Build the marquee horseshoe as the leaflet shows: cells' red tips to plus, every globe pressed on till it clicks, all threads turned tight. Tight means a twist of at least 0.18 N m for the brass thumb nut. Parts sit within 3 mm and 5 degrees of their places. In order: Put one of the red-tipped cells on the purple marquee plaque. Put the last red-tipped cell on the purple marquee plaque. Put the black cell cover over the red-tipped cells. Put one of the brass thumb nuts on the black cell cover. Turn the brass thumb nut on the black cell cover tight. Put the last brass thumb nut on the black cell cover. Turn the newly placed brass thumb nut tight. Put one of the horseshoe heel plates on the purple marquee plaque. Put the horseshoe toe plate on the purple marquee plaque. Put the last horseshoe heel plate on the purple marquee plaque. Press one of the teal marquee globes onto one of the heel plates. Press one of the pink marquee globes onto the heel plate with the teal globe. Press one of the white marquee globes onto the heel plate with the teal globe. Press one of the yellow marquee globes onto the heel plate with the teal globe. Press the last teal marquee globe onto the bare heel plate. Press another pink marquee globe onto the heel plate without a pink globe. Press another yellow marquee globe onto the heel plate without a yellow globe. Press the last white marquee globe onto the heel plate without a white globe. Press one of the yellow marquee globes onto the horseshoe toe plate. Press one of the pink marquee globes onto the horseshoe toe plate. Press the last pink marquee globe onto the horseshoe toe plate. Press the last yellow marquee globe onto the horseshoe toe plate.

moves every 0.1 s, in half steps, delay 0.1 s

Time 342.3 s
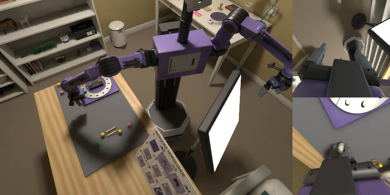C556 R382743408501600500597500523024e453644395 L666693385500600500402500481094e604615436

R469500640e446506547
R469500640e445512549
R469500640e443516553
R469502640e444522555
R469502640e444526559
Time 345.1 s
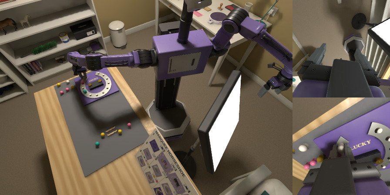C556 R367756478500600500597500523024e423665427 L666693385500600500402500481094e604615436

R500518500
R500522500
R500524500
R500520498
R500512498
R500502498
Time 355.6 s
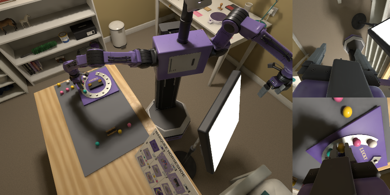C556 R368753453500600500485500599024e430652419 L666693385500600500402500481094e604615436

R500518500
R500520500
R500522500
R500520500
R500520500
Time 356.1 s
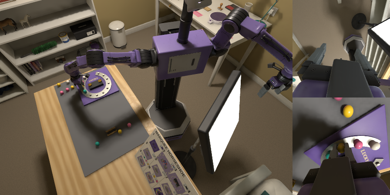C556 R368757452500600500485500599024e429654420 L666693385500600500402500481094e604615436

R500524500
hold
hold
R500512500500500498500
R500504500
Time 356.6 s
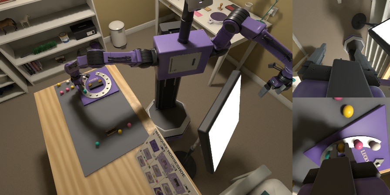C556 R368757453499600500485500599024e429654420 L667694385499600500402499481094e604615436

R500500500
R500496500
hold
hold
hold
R500496500500500500514
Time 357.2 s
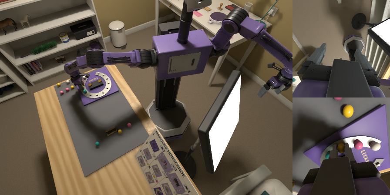C556 R368757453500600500485500599024e429654420 L666693385500600500402500481094e604615436

hold
hold
hold
R500494500
R500480500
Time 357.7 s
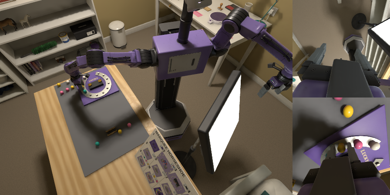C556 R368757453500600500485500599038e429654420 L666693385500600500402500481094e604615436

R503462495
R508446485
R518444461500500500503e534462469
R532452428e546458455
R543470398e554460445
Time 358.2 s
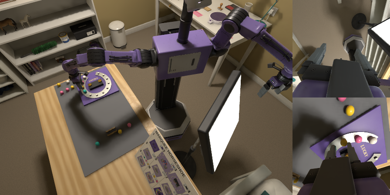C556 R370748449499600500485500599041e432649417 L666693385500600500402500481094e604615436

R551484381e558464443
R554494373e560470442
R555498370e560476444
R557500370e561482448
R557500370e561486450
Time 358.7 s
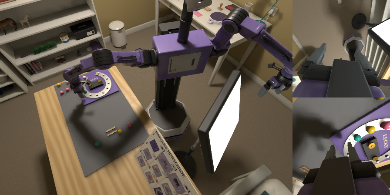C556 R380745424499600500485499599041e444641406 L666693385500600500402500481094e604615436

R557500370e562490452
R555500370e560494455
R555500370e558500457
R555500370e557504459
R555500370e555508461
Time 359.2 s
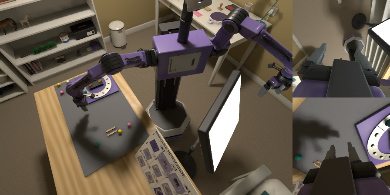C556 R390745399499600500485499599041e457639395 L666693385500600500402500481094e604615436

R556500372e553510464
R555500370e550514466
R555500370e548518468
R555500370e544522469
R555500370e540526472
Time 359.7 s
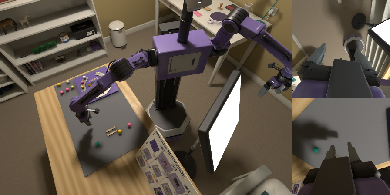C556 R403745370500600500485499599041e469642387 L666693385500600500402500481094e604615436

R556506374e532530473
R553518381e524540472
R545530398e516546473
R533544422
R521548450
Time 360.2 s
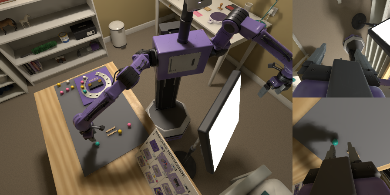C556 R413748345500600501485499599041e476649381 L666694385500600500402500481094e604615436

R508542474
R503528491
R500514498
hold
hold
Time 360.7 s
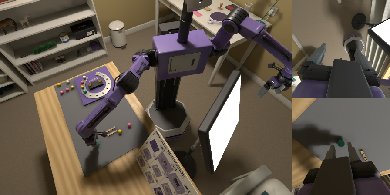C556 R415755340500600500485500599041e475655379 L666693385500600500402500481094e604615436

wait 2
R500510500
R500520498
R500532498
R500536498
R500534500
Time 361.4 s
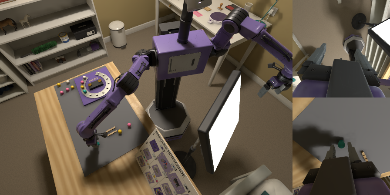C556 R415758340500600500485500599041e474657378 L666693385500600500402500481094e604615436

R500524500
R500514500
hold
hold
hold
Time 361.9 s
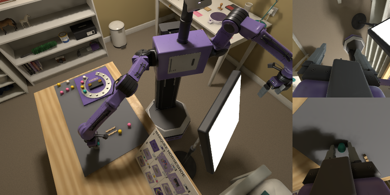C556 R415763340500600500485500599041e473660378 L666693385500600500402500481094e604615436

R500500502500500500460
hold
hold
hold
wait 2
R500486500
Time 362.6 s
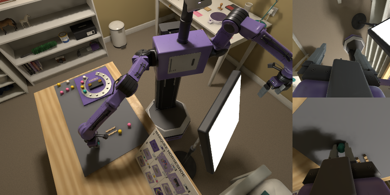C556 R415763340500600500485500599024e473660378 L666693385500600500402500481094e604615436

R500470500
R501440504e515462508
R500416514e520446513
R502408540e525430520
R502416568e527422528
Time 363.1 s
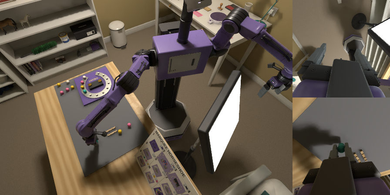C556 R415755341500600500485500599024e475655379 L666693385500600500402500481094e604615436

R501440599e523426533
R502464621e517432534
R502484633e509442533
R503494637e503448534
R503500639e497456533
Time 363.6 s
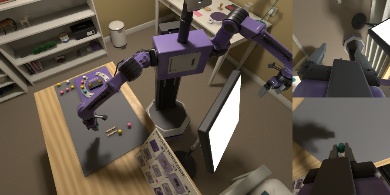C556 R415743363500600499485501599024e480640385 L666693385500600500402500481094e604615436

R503500639e491460534
R503500639e485462535
R505500639e479466538
R505502639e475468538
R505502639e469472539
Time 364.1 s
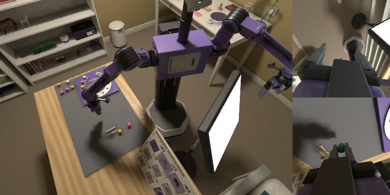C556 R416743391500600499485501599024e477631393 L666693385500600500402500481094e604615436

R503502639e466474540
R503502639e460478542
R503500639e456482545
R503500639e454484545
R505500639e451488548
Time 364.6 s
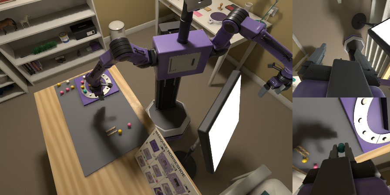C556 R417743420500600499485501599024e470625402 L666693385500600500402500481094e604615436

R503502639e447492551
R505502639e445498549
R503504637e440516531
R504514631502500500500e434534516
R502524619e427548509
